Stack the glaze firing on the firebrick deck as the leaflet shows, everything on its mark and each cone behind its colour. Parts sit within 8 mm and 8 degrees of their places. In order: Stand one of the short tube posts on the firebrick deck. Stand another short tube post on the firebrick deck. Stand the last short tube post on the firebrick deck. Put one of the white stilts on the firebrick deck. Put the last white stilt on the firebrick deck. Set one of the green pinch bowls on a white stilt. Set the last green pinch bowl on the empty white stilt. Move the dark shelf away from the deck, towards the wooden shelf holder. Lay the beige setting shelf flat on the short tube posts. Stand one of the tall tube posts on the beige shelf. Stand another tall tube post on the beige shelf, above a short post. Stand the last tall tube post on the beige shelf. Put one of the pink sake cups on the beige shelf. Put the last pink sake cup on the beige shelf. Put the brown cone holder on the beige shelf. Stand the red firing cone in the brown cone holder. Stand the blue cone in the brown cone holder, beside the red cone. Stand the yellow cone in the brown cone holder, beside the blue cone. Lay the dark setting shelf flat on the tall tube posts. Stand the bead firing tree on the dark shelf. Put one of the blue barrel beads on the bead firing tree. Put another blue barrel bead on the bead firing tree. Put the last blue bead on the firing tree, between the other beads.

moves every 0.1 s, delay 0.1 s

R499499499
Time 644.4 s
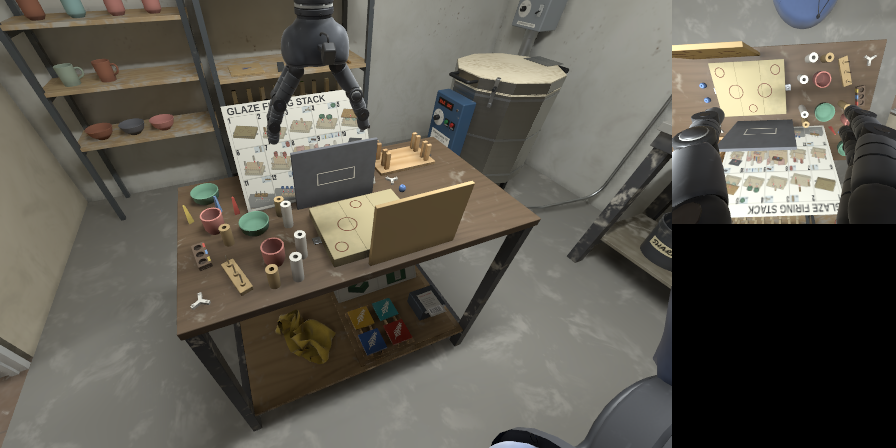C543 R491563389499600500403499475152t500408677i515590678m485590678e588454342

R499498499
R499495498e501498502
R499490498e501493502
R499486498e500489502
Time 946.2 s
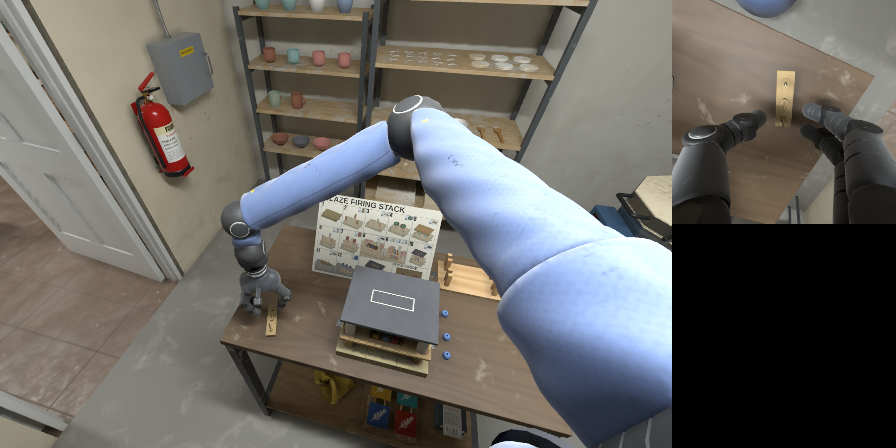C543 R447703376501600502400501494046t500465677i515533678m485533678e537564386

hold
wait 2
R500500499
hold
hold
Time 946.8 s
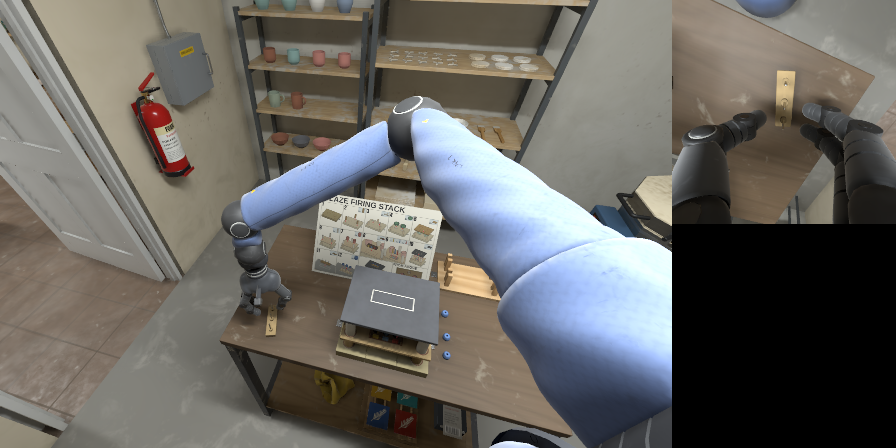C543 R447703376501600502400501494046t500465677i515533678m485533678e537564386

hold
R499506497
R499515496499500501500
R500522496
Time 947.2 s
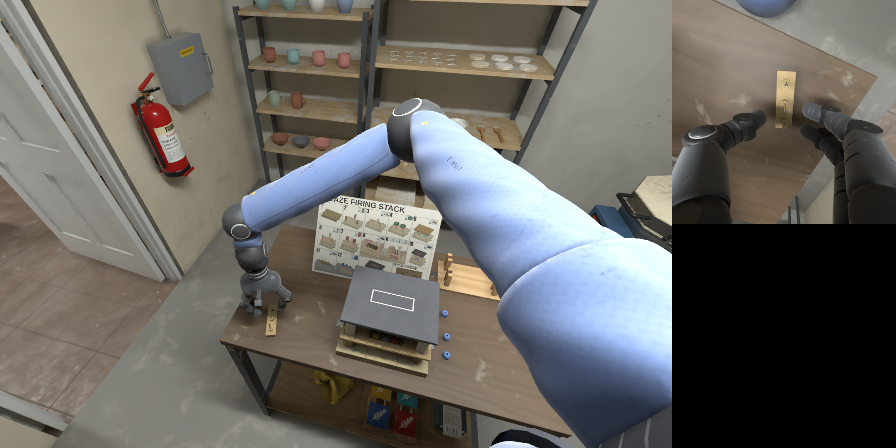C543 R447706376501600501400501493046t500465677i515533678m485533678e537565386

R500524497499499501500
R499523498e498515498
R499520498
R499514498
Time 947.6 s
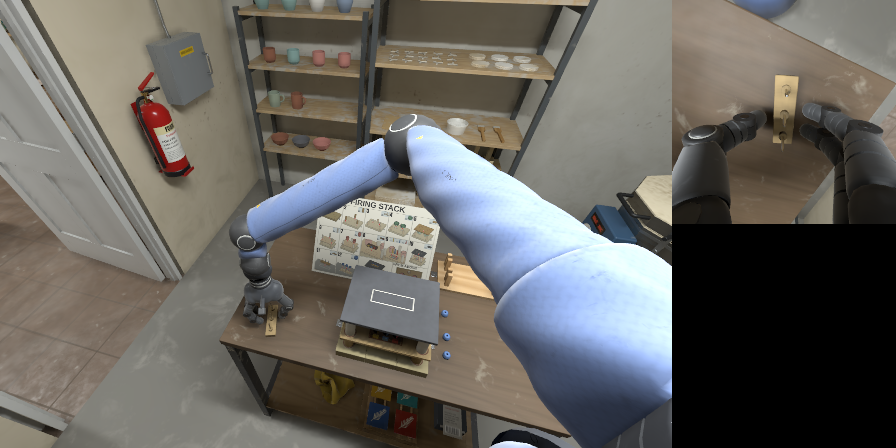C543 R447716375500600500400500493046t500465677i515533678m485533678e536572385

R500510499
hold
hold
hold
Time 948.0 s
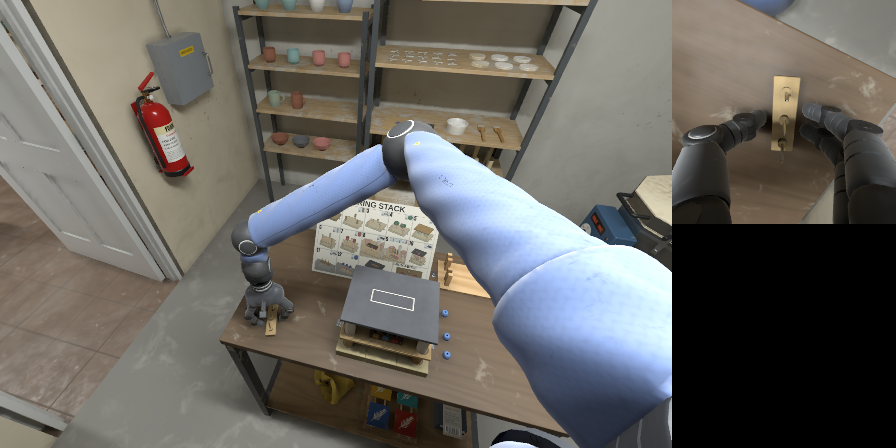C543 R447719375500600500400500493046t500465677i515533678m485533678e536575384

Rt500505500i500495500m500496500
hold
hold
Rt500505500i500495500m500496500
Rt500505500i500496500m500496500
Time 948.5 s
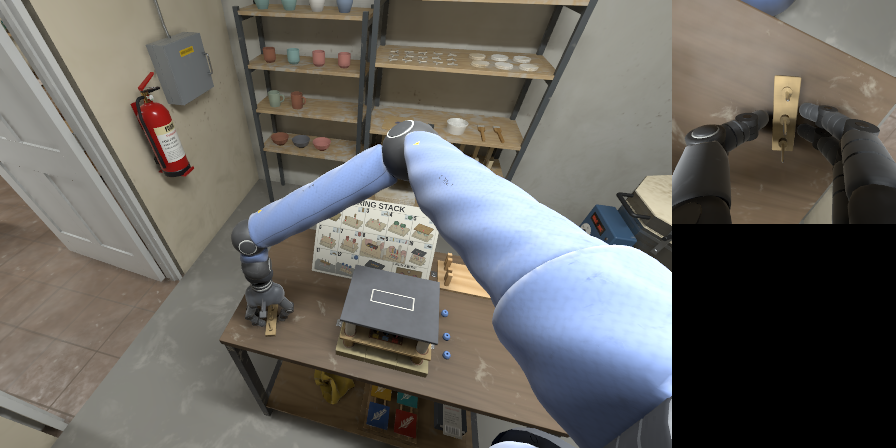C543 R447719376500600500400500493039t500468677i515529678m485530678e536575384

Rt500505500i500496500
Rt500505500i500496500m500496500
R499501498t500505500i500501500m500496500
Rt500506500
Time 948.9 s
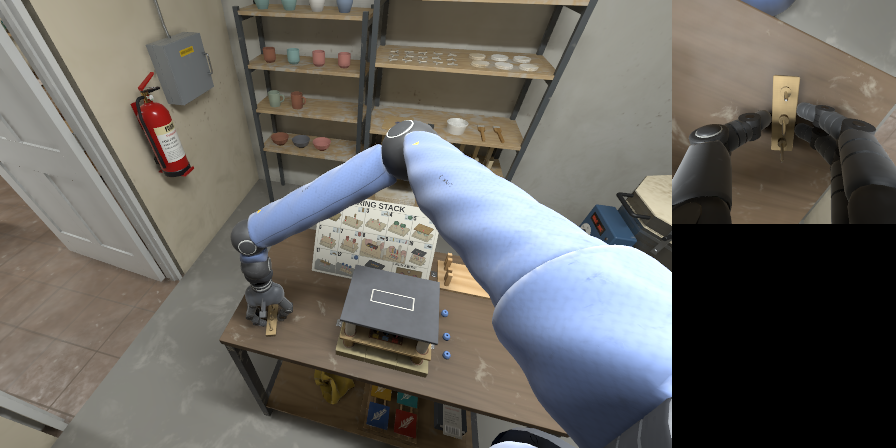C543 R447719376500600500400500493031t500472677i515525678m485526678e535575384

Rt500503499i500502500m500501500
Rt500509497i500492498m500494498
Rt500518493i500485496m500487496
Rt500524490i500480494m500481494
Ri500482494
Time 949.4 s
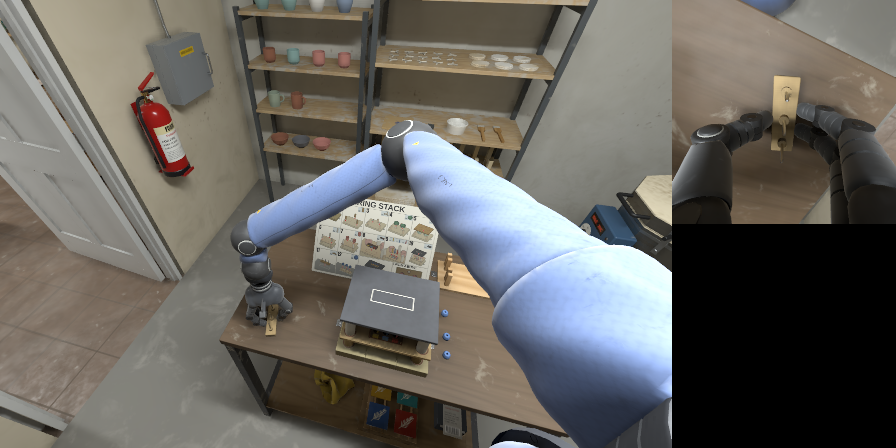C543 R447719376500600500400500493027t500474676i515525677m485524677e535575384

Rm500482494
hold
hold
R499493498
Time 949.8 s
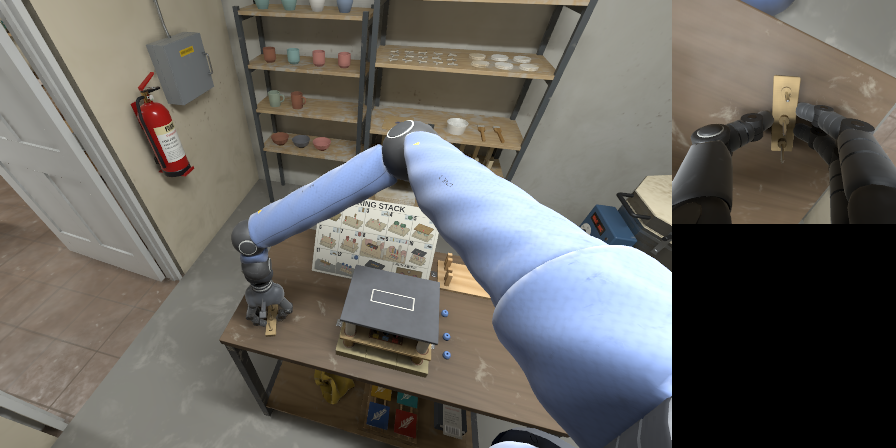C543 R447719375500600500400500493026t500475676i515524677m485524677e536575384

R500485498
R505474499500498500500
R512466498500494500500e514473505
R521462497500490500500
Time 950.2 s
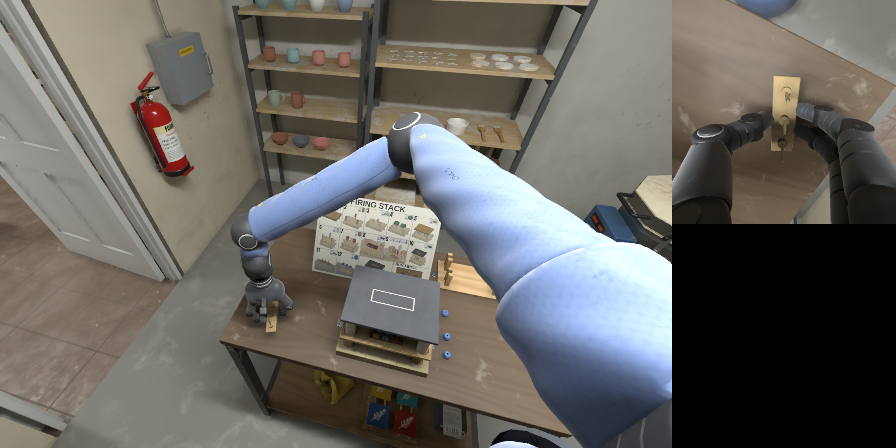C543 R449712375500600500400500490026t500475676i515524677m485524677e538571385

R528461495499486499500
R533463495499484499500
R533465495499484499500e530469502
R534466495499484499500
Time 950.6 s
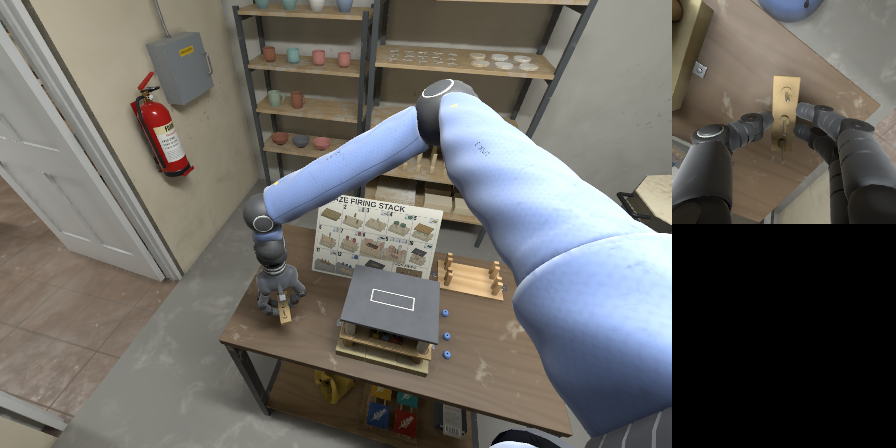C543 R461696373500600500405500470026t500475676i515524677m485524677e550557387

R534466495499484499500
R534466495499484499500e533468497
R534465495500483499500
R534466495500483499500
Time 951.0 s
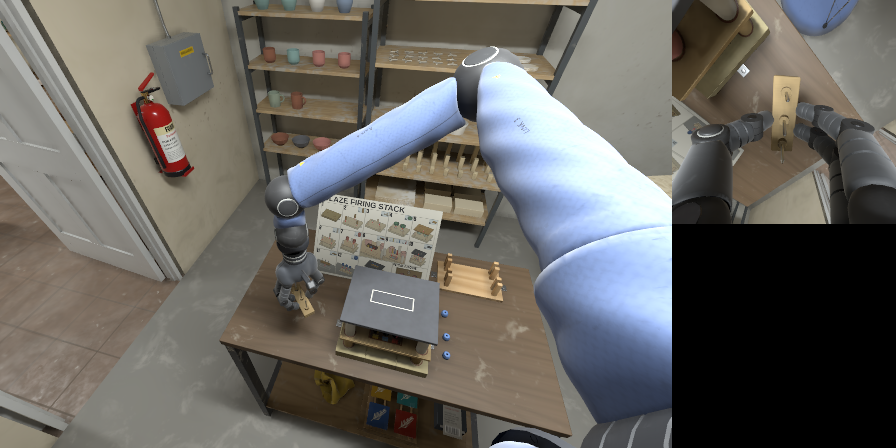C543 R476683371500600500415500448026t500475676i515524677m485524677e564544386

R536470494499484498500
R539472495499484498500
R542477493499484499500e543480488
R544484492499484499500e544484486
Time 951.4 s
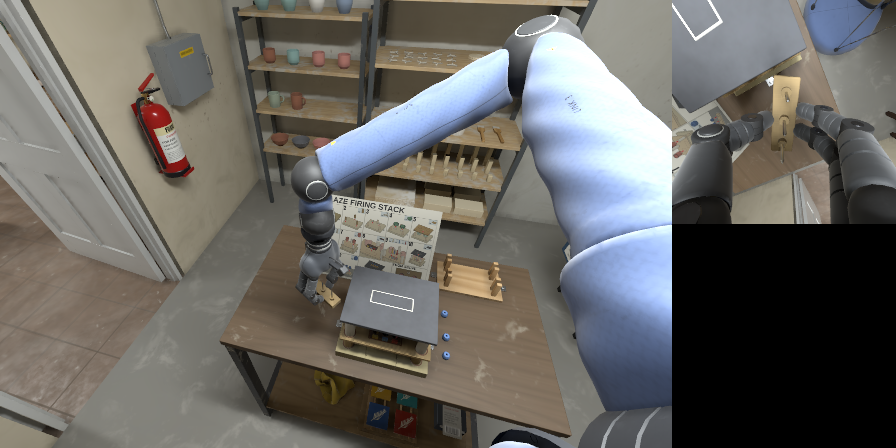C543 R492671369501600500430500429026t500475676i515524677m485524677e580532383

R546487492499484499500e546487484
R547489491499484499500e548491483
R547489491499484499500e549493481
R547491491499485499500e548495479
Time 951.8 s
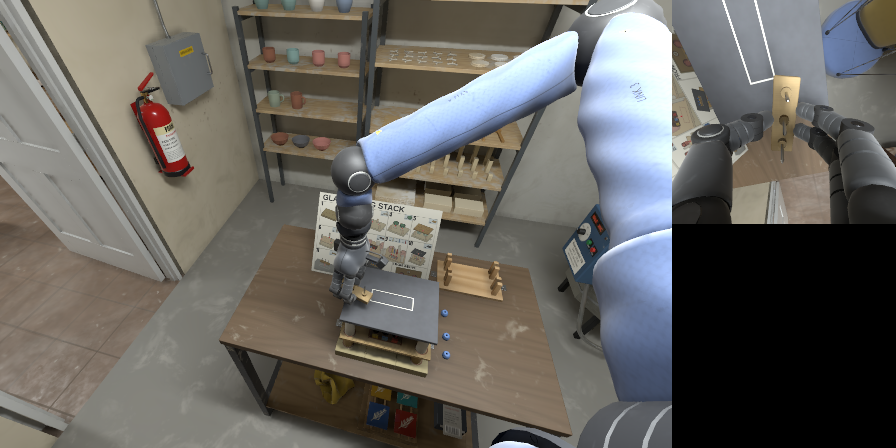C543 R512665366501600499449500414026t500475676i515524677m485524677e599526377

R546493491499485499500e548500477
R541497493500486499500e550515477
R535503493500489499500e545523479
R522511496500493499500
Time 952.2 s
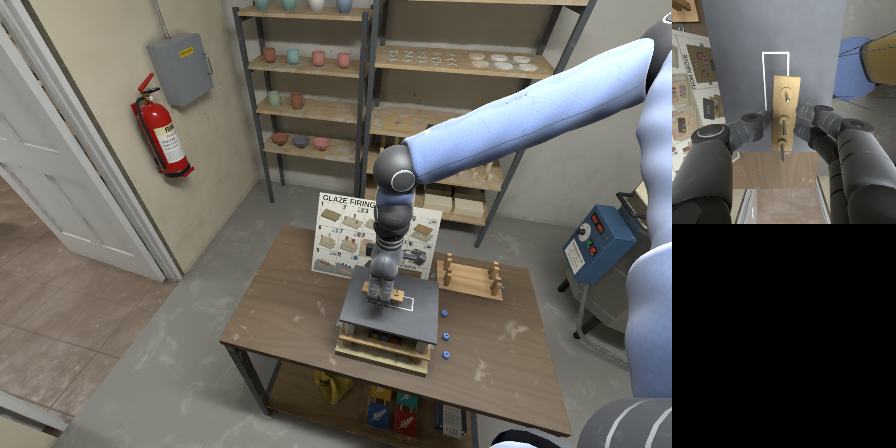C543 R530663363501600499469499405026t500475676i515524677m485524677e620526367

R510515498
R501510499500499499500
R499502498
R499498498
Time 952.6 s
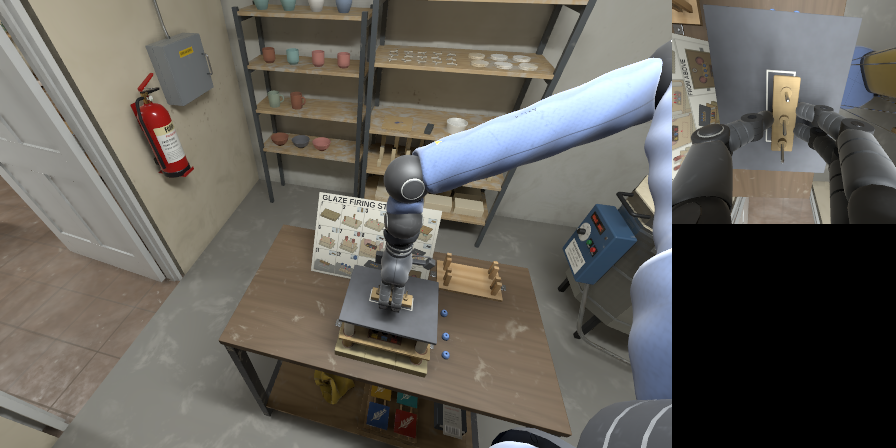C543 R535668362502600499474499403026t500475676i515524677m485524677e626532365

hold
hold
hold
R499500500
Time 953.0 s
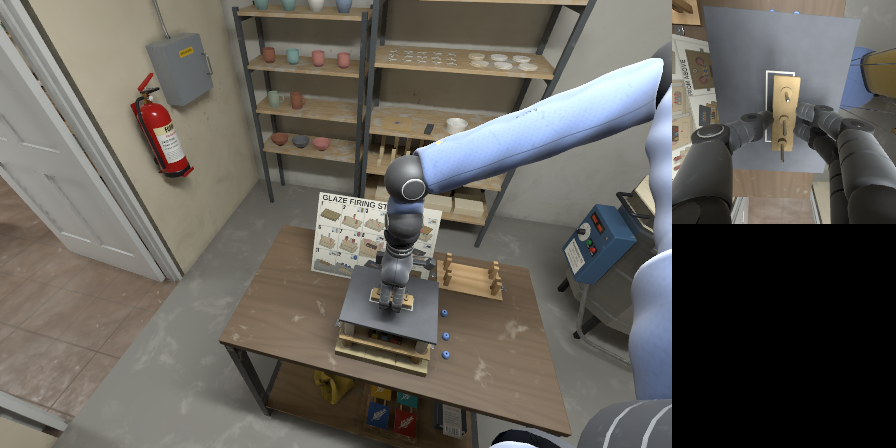C543 R535668362502600499474500404026t500475676i515524677m485524677e626532365

R499501501500500501500
R500502502500500502500e514511493
R501503503500500502500e516514492
R501504501e513515494
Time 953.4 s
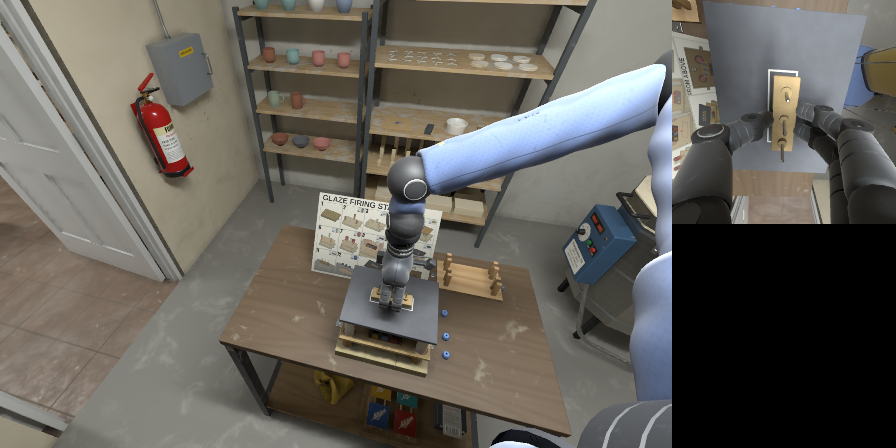C543 R535670363500600499474499404026t500475676i515524677m485524677e629534364

R499503499500499501500e510514495
R499502498
R499501499
R498501499
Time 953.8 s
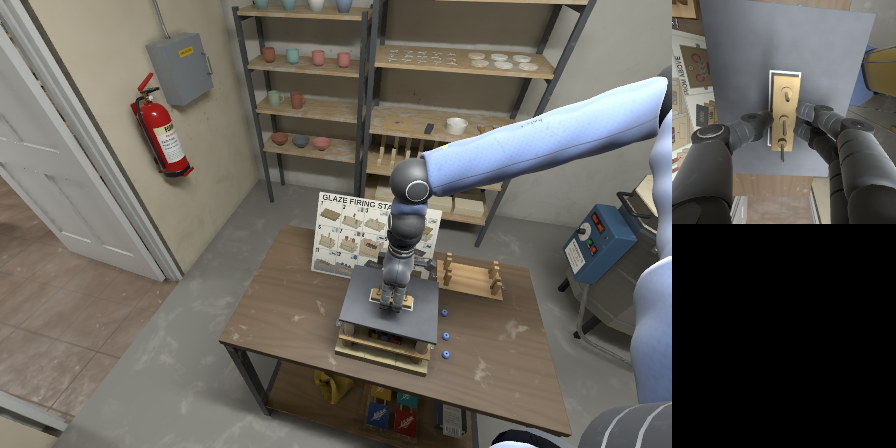C543 R535671364499600498475498403026t500475676i515524677m485524677e631539362

Rt500521492m500481493
R499501499
R500499499
R500498498
